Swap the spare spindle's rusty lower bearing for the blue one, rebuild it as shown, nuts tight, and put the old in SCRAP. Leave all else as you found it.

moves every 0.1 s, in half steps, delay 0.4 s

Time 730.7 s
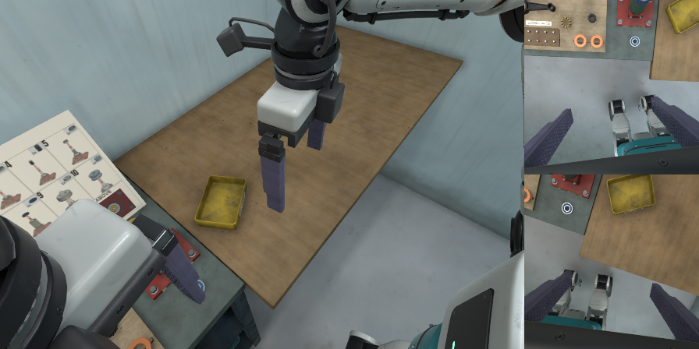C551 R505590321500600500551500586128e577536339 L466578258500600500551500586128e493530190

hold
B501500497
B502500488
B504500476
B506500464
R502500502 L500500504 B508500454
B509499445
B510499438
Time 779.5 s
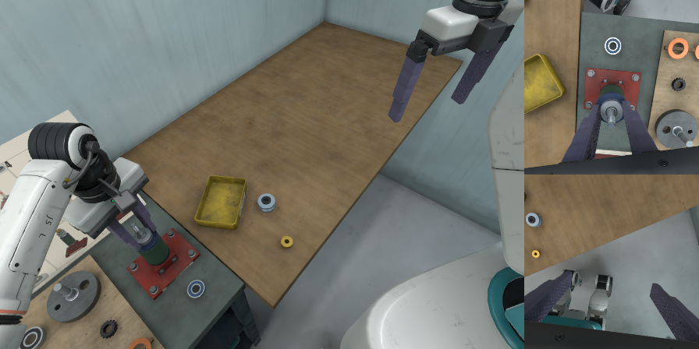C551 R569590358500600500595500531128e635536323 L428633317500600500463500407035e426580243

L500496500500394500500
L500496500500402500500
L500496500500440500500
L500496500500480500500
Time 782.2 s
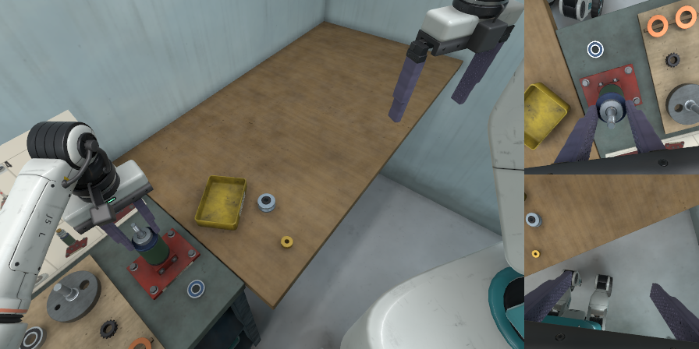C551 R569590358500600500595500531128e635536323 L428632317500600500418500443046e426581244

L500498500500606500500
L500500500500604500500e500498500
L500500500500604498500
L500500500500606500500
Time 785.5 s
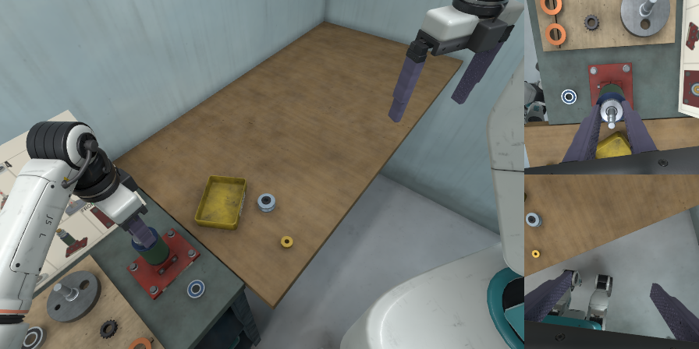C551 R569590358500600500595500531128e635536323 L428632317500600500410500543034e425582244

L500498500500394500500
L500498500500394500500
L500498500500396500500
L500498500500396500500e502492498
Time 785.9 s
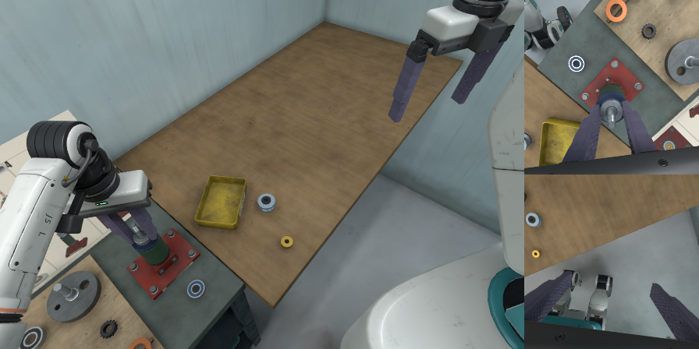C551 R569590358500600500595500531128e635536323 L428632317500600500404500473034e426580244

L500498500500394500500
L500498500500394500500
L500498500500394500500
L500498500500394500500
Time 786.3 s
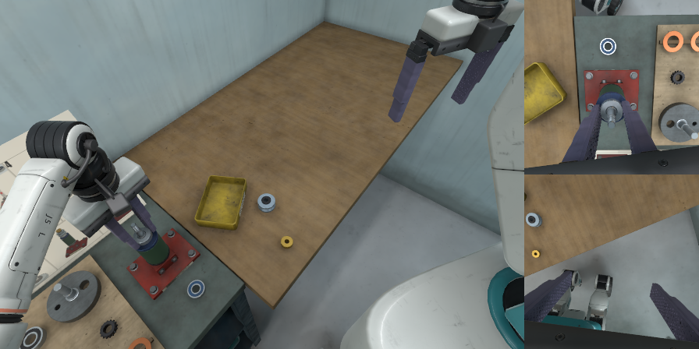C551 R569590358500600500595500531128e635536323 L428632317500600500453500412034e426581244

L500498500500394500500e502490500
L500498500498396500500
L500498500500420500500
L500498500500462500500
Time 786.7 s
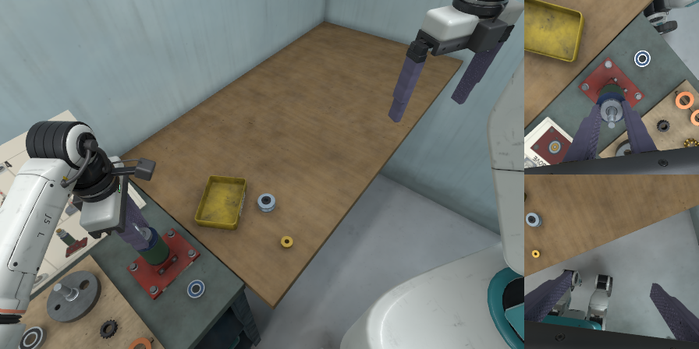C551 R569590358500600500595500531128e635536323 L428632317500600500533500406034e426580244

hold
hold
L500498500500500500512
hold
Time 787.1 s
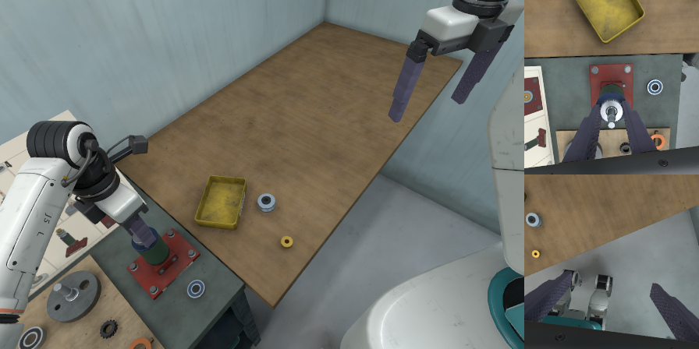C551 R569590358500600500595500531128e635536323 L428632317500600500584500446034e426579243

hold
hold
L500502500500508500500
L500502500500544500500
L500500500500584500500
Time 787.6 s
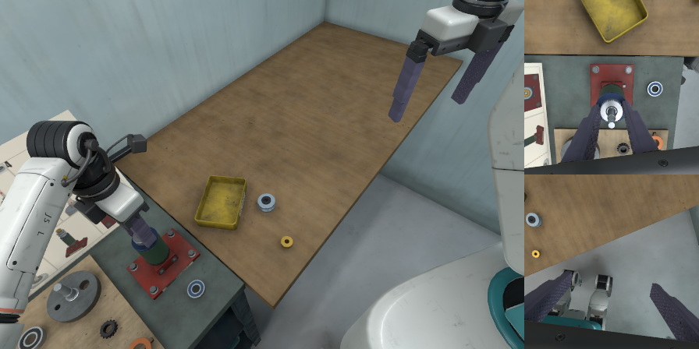C551 R569590358500600500595500531128e635536323 L428632317500600500585500447046e426579243

L500500500500602500500
L500500498500606500500e500498500
L500500498500606500500
L500500500500606500500
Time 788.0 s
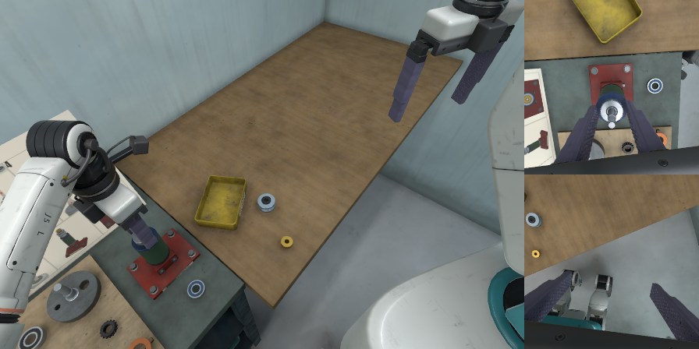C551 R569590358500600500595500531128e635536323 L428632317500600500570500428046e426580244

L500502500500606500500
L500500502500604500500
L500498500500604500500e500500502
L500500500500606500500
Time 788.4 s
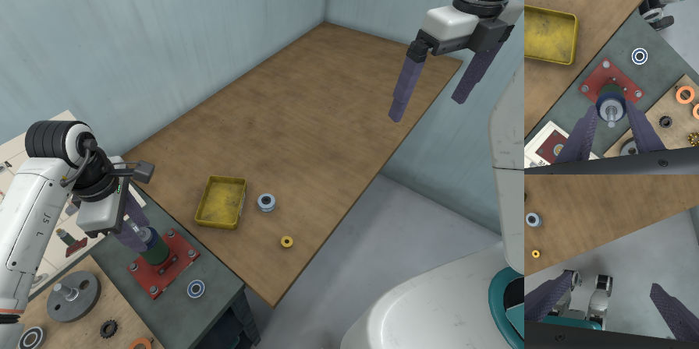C551 R569590358500600500595500531128e635536323 L428632317500600500506500400046e426580244

L500500500500606500500
L500500500500604500500e500500500
L500500500500604500500
L500500500500606500500
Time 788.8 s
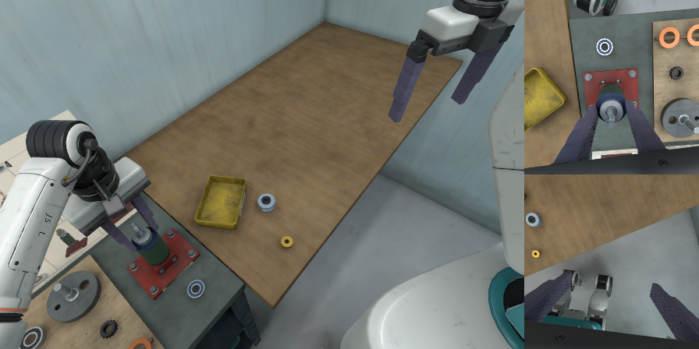C551 R569590358500600500595500531128e635536323 L428632317500600500424500435046e426581244

L500500500500606500500
L500500500500606500500e500500500
L500500500500604498500
L500500500500604498500
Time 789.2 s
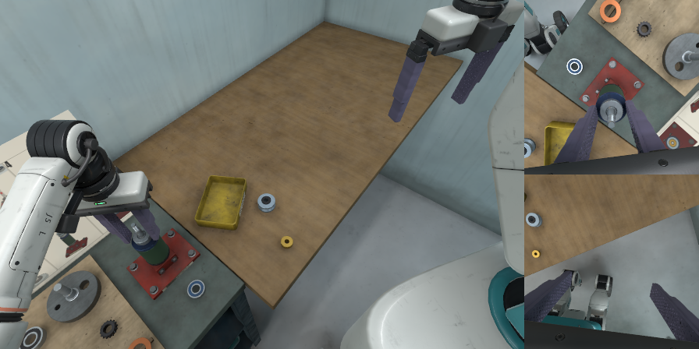C551 R569590358500600500595500531128e635536323 L428632317500600500400500500046e425581244

L500500500500606500500e500500502
L500500500500606500500
L500500500500606500500
L500500500500604500500
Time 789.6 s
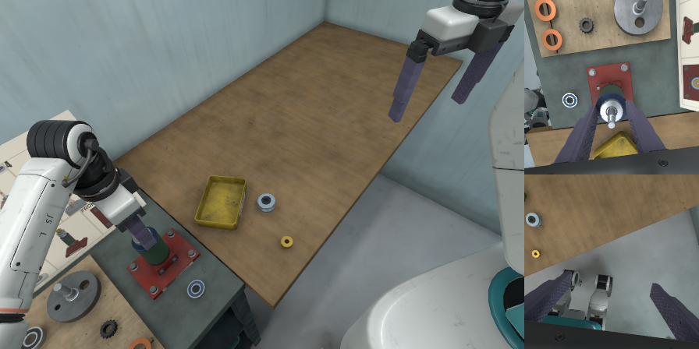C551 R569590358500600500595500531128e635536323 L428632317500600500439500579046e425582244

L500500500500604500500e500498502
L500500500500598500500
L500500500500560500500
L500500500500520500500
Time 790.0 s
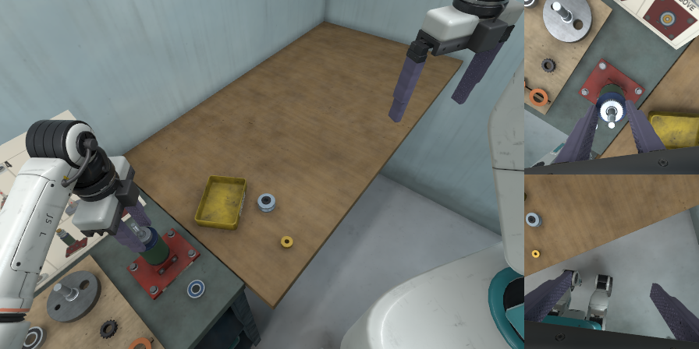C551 R569590358500600500595500531128e635536323 L428632317500600500516500599046e425583244

hold
L500500500500500500460
L500500500500500500460
L500500500500500500460
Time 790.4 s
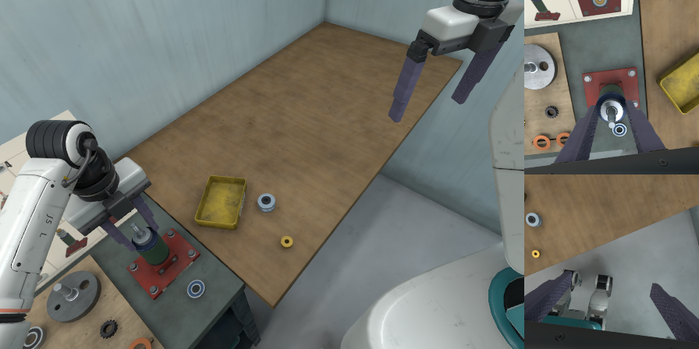C551 R569590358500600500595500531128e635536323 L428632317500600500566500575046e425583244

L500500500500498500460
hold
hold
L500500500500494500500
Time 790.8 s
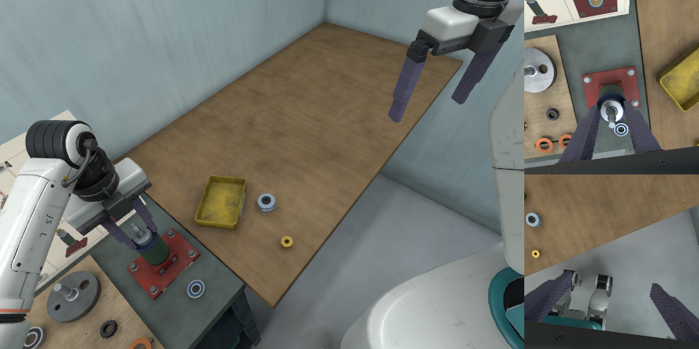C551 R569590358500600500595500531128e635536323 L428632317500600500567500574035e425583244

L500500500500456500500
L500500500500414500500
L500500500500398500500e502492498
L500500500500396500500
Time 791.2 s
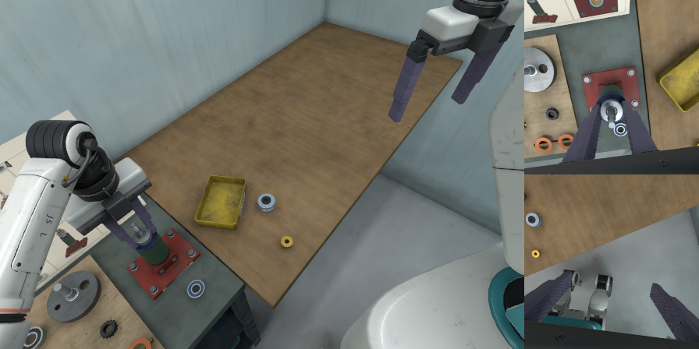C551 R569590358500600500595500531128e635536323 L428632317500600500566500575034e425583244

L500500500500394500500
L500500500500394500500
L500500500500394500500
L500500500500394500500e502490498
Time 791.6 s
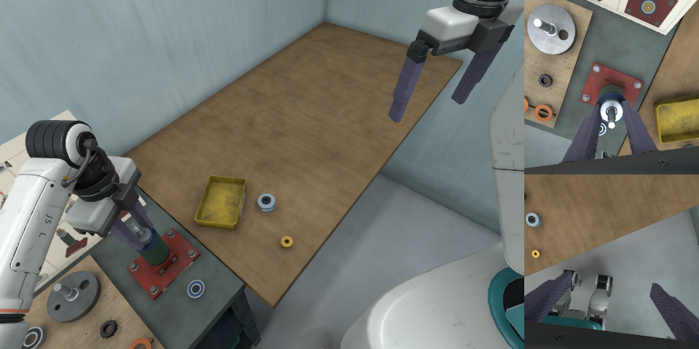C551 R569590358500600500595500531128e635536323 L428632317500600500509500600035e425582244

L500500500500394500500
L500500500500396500500
L500500500500396500500
L500500500500394500500
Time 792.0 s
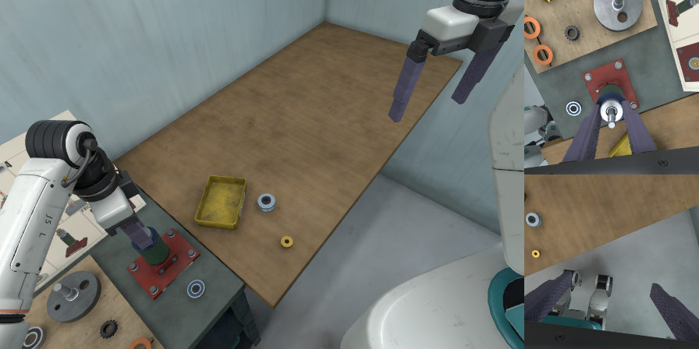C551 R569590358500600500595500531128e635536323 L428632317500600500433500575035e425582244

L500500500500394500500
L500500500500394500500e502492498
L500500500500394500500
L500500500500394500500
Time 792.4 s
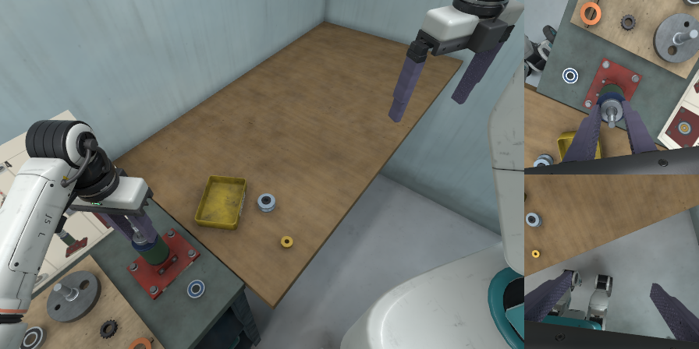C551 R569590358500600500595500531128e635536323 L428632317500600500400500503035e425581244

L500500500500396500500
L500500500500396500500
L498500500500394500500e502492498
L498500500500394500500
